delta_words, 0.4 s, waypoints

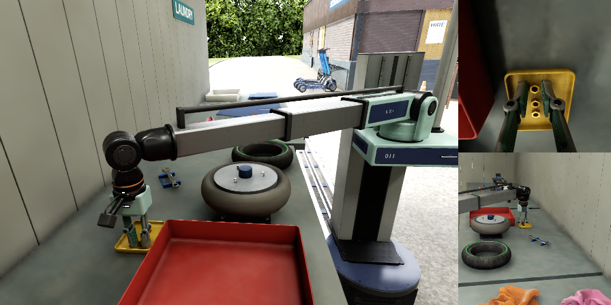R -227 410 507, 0 100 0, -99 0 11, 19. Base. Camera 429, -1 36 93, 100 3 0

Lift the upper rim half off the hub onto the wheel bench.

R up 22 ccw 2 open 33 B500500500
